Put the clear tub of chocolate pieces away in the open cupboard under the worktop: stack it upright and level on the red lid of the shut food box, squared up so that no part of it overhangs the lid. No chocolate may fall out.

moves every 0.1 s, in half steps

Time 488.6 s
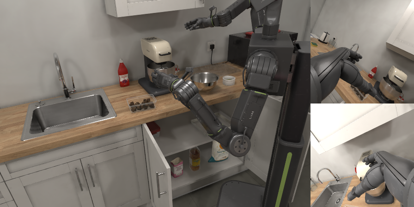C527 R546558591408537488483491598081t513490603i518589604m503590605r489590602l476588586e650529614 L506590490511517598595526485080t513510603i518411604m503411605r489410602l476412586e570648434

R502498498 L502498498
R504502501498500500500
R505510507486500499500e505506505
R507528516465502499500e514516513
R511548525436504502500e524530523
R515568527406506502500e534548533
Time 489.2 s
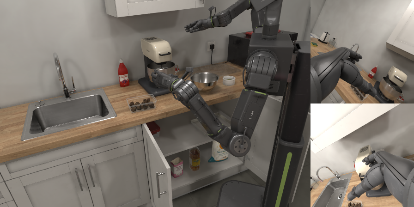C527 R546561593408535483484507598081t513490603i518589604m503590605r489590602l476588586e652531616 L506590490511517598595526485080t513510603i518411604m503411605r489410602l476412586e570647434

R519584526375510506500e545564541
R521594516342516508500e552584549
R522592502310522512500e555602550
R519582487281526514500e552622549
R511564476254532517500e546640548
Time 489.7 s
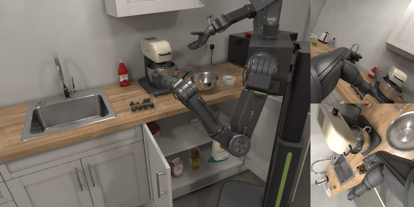C527 R549579596404500472490593536081t513490603i518589604m503590605r490590602l476588586e662549626 L506590490511517598595526485080t513510603i518411604m503411605r489410602l476412586e570648434

R501542476232536515500e532656543
R491526486213536511500
R481520504201534509500
R473532523195530505500e479694514
R464562536196528501500e459694502
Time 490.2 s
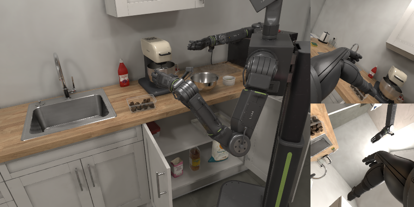C527 R548584595403487521477517404081t513490603i518589604m503590605r490590602l476588586e665583633 L506590490511518598595526485080t513510603i518411604m503411605r489410602l476412586e570648434

R457602534203526499500e437684488 L502500498
R452646515216530493500e418674474
R448682484234534484500e402662460
R448700443263536472500e387644451
R449690406297534462500e379622444
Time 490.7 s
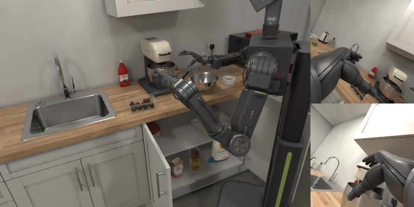C527 R537615598411546502460420544081t513490603i518589604m503590605r490590602l476588586e650618627 L506590491511518598595526485080t513510603i518411604m503411605r489410602l476412586e570647434

R454662381337528456500e379596442
R460624374372518455500e387570443
R469586380404510459500e400550450
R476558395429504466500e417534457
R484534417450502472500e435520467
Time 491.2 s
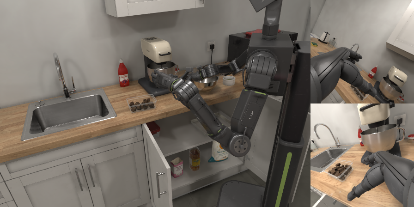C527 R530641573425555465458500591081t513490603i518589604m503590605r490590602l476588586e628633616 L506590490511517598595526485080t513510603i518411604m503411605r489410602l476412586e570648434

R491520443467500481500e456510477
R496508467
hold
R501500494496498497500
hold
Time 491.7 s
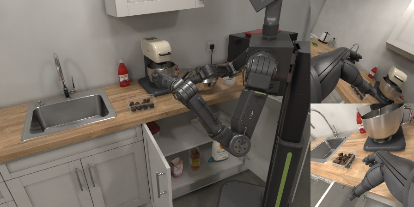C527 R528644565430556456458517589081t513490603i518589604m503590605r490590602l476588586e623635613 L506590490511517598595526485080t513510603i518411604m503411605r489410602l476412586e571648434

hold
hold
R486500508t500504501i500496501m500496500r500496500l500497502
R467500514t500509501i500491501m500490500r500491500l500493504
R440500523t500510501i500487501m500488500r500488500l500491504
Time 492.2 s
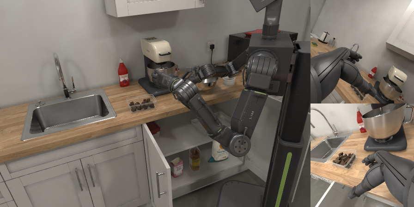C527 R526644566430556456458518589078t513494604i518584605m503585605r490585602l476585588e621635612 L506590490511517598595526485080t513510603i518411604m503411605r489410602l476412586e570648434

R419500531502498500500t500513500i500488500m500488500r500488500l501490504e452486495
R399500537t500512500i500489500m500488500r500488500l500491503e440480492
R388500543502496502500t500511500i500489500m500488500r500488500l500489501e433476489
R381502546t500513500i500489500m500488500r500488500l500487500e428476482
R379502547500496502500t500504500i500499500m500499500r500494500l500494500e425474477
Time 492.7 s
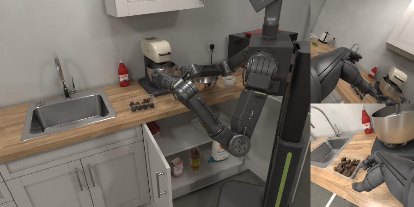C527 R508645572431557455456517588044t513510605i518567606m503567605r490568602l477569592e610631610 L506590490511517598595526485080t513510603i518411604m503411605r489410602l476412586e570648434

R379504547t501518497i500492499m500496499r500495500l500496500e420470472
R379504547500498500500t500501500i500496500m500495500r500497500l500497500e417466465
R379506547500498500500t500502500m500495500r500497500e412460458
R381508548t500503500i500497500m500499500l500499500e410454450
R388512543502498502500t500499500i500499500m500499500
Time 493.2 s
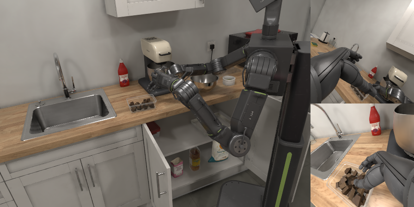C527 R480646582433557452454518587027t513520604i518559606m503560605r490560602l477562592e593624603 L506590490511517598595526485080t513510603i518411604m503411605r489410602l476412586e570648434

R403516538
R427520528i500501500
R451520521502500500500
R475514513
hold
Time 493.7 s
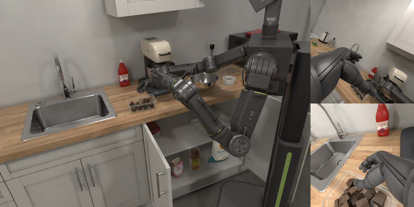C527 R465651587433556452452517586028t513519604i518559605m503560605r490560602l477562592e581617592 L506590490511517598595526485080t513510603i518411604m503411605r489410602l476412586e571648434

hold
hold
hold
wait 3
R506498501
hold
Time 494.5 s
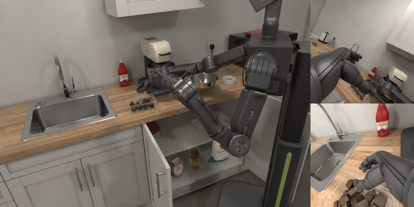C527 R464651587433557452453517586028t513519604i518559605m503560605r490560602l477562592e580616592 L506590490511517598595526485080t513510603i518411604m503411605r489410602l476412586e571648434

hold
hold
R503512496498500502500
R503526496
R503538496
R502542498
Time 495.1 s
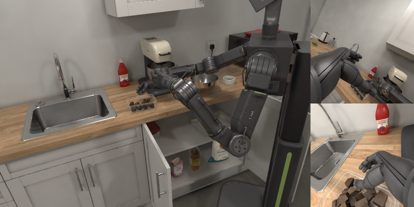C527 R464653587433556452453517586028t513519604i518559605m503560605r490560602l477562592e580617590 L506590490511517598595526485080t513510603i518411604m503411605r489410602l476412586e571648434

R504542499
R504540499
R504538501
R504534499
R504522501
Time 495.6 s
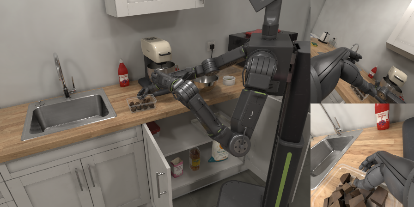C527 R464663587433556452452517586028t513519604i518559605m503560605r490560602l477562592e579619585 L506590490511517598595526485080t513510603i518411604m503411605r489410602l476412586e571648434

hold
R506502501
hold
hold
hold
Rt500504500i500495500m500495500r500495500l500495500
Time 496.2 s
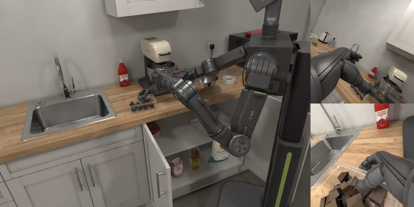C527 R464664587433556452452517586028t513519604i518559605m503560605r490560602l477562592e578619584 L506590490511517598595526485080t513510603i518411604m503411605r489410602l476412586e571648434

hold
Rt500504500i500494500m500495500r500495500l500495500
Rt500504500i500494500m500495500r500495500l500495500
Ri500494500m500495500r500495500l500495500
Rt500503500i500494500m500495500r500495500l500495500
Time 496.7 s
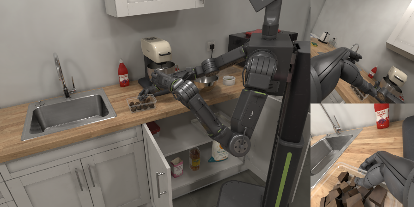C527 R464664587433556452452517586015t513524604i518551606m504552605r490553602l477555592e578619584 L506590490511517598595526485080t513510603i518411604m503411605r489410602l476412586e571648434

Rt500504500i500494500m500495500r500495500l500495500
Rt500504500i500494500m500495500r500495500l500495500
Rt500504500i500499499m500495500r500494500l500495500
Rt500504500m500495500r500495500l500495500
Rt500504500
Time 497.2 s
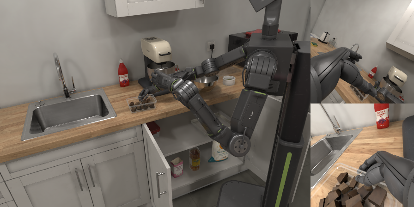C527 R464664587433556452453517586003t513530604i518546605m503544606r490544603l476546592e578619584 L506590490511517598595526485080t513510603i518411604m503411605r489410602l476412586e571648434

Rt500504500m500499500
Rt500505498i500497499m500497498r500496500l500496500
Rt502518492i499490496m500494496
Rt504529484i499485493m501490494r501495497
Rt504531482i499485493m501490495r501493496
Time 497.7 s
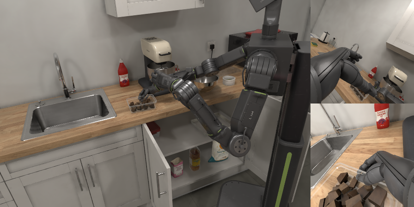C527 R464664587433556452453517586000t513533604i517543604m504543605r489541603l476541592e578619584 L506590490511517598595526485080t513510603i518411604m503411605r489410602l476412586e571648434

Rm501490495
Rr501494497
R504492499
R504480499m497489494
R504470499
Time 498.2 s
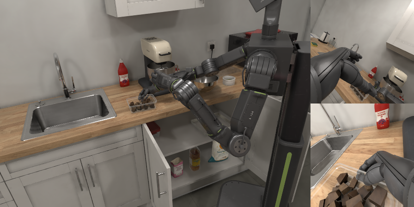C527 R464664587432556452453517586000t513532604i517542604m507543605r488541602l476541592e578619585 L506590490511517598595526485080t513510603i518411604m503411605r489410602l476412586e571648434

R506464501
R506462501
R506462501
R504470499
R504480499t504531482i499488494m497488493r502493497
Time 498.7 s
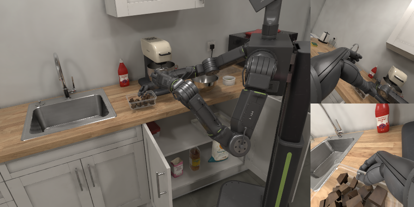C527 R464657587432556452453517586000t513532604i517542604m507543605r488541602l476541592e580618588 L506590490511517598595526485080t513510603i518411604m503411605r489410602l476412586e571648434

Re497492506
hold
Ri495491495m499491495r503492496
hold
hold
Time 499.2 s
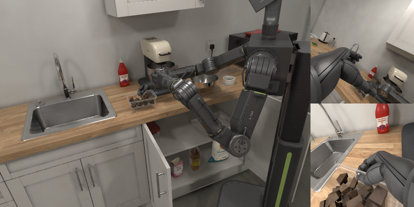C527 R464656587432556452453517586000t513532604i518542604m507542605r490541603l476541592e580618589 L506590490511517598595526485080t513510603i518411604m503411605r489410602l476412586e571648434

R504496499498500500500t505532482i498488494m498489493r501494496
hold
R508496489m499490494 L513498505
R514494472m502494497r501495497 L532498512
R523492445498498500500 L557498521
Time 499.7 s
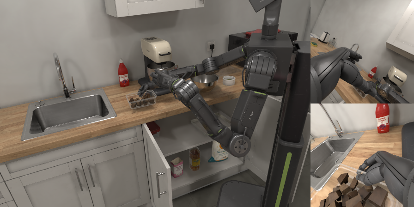C527 R464656586433556452453517586000t513532604i518542604m502542604r490540602l476541592e581619590 L507590490511517598595526485080t513510603i518411604m503411605r489410602l476412586e571648434

R535488417496498499500 L578498528
R545486395m501492496r501495497 L582498528
R556488381e528544493 L573498524
R567492375496502499500e531548488 L553498519
R576496374e532550482
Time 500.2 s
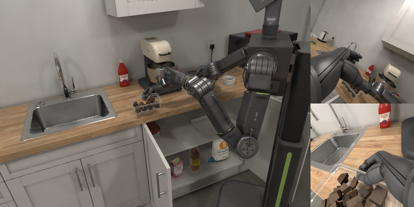C527 R474655565433556451453518586000t513532604i518543604m504543605r490542602l476541592e586627589 L521590496510517598595526485080t513510603i518411604m503411605r489410602l476412586e579651435

R587502380496506501500e537554477
R597508389498508502500e540556473
R609514399498512500500e547558470
R618520409498516500500e553560470
R627526425498520500500e559560469
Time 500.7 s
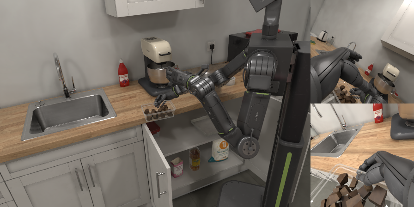C527 R493657543430555456459519589000t513532604i518543604m504543605r490542602l476541592e595639584 L522590497511517598595526485080t513510603i518411604m503411605r489410602l476412586e580652435

R632532438498522500500
R632536452498522500500e587568454
R625538465498522500500e610576428
R611536477500522500500e616570417
R588530489500518500500e600552428
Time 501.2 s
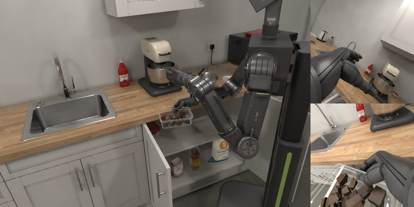C527 R518664535424555466472520594000t513532604i518543604m504543605r490542602l476541592e614653574 L522590497511517598595526485080t513510603i518411604m503411605r489410602l476412586e580652435

R560520495500514500500e571530449
R533512498
hold
hold
hold
